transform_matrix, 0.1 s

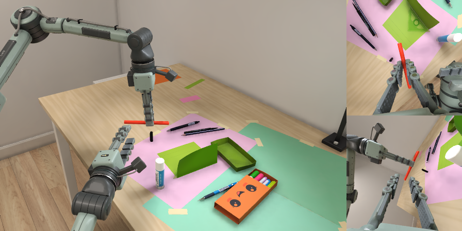R 413 359 135, 0 100 0, 20 0 -98, 30. L 448 478 127, 8 0 -100, 14 -99 1, 10. Camera 631 -272 589, -13 85 -51, 99 15 1
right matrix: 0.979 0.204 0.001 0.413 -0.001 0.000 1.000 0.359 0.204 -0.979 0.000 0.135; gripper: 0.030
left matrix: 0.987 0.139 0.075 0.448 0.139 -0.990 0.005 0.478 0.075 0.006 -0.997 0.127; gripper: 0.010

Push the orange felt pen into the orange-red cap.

right matrix: 0.936 0.353 0.001 0.413 -0.001 0.000 1.000 0.353 0.353 -0.936 0.000 0.134
left matrix: 0.972 0.221 0.085 0.492 0.220 -0.975 0.020 0.509 0.087 0.000 -0.996 0.115; gripper: 0.000
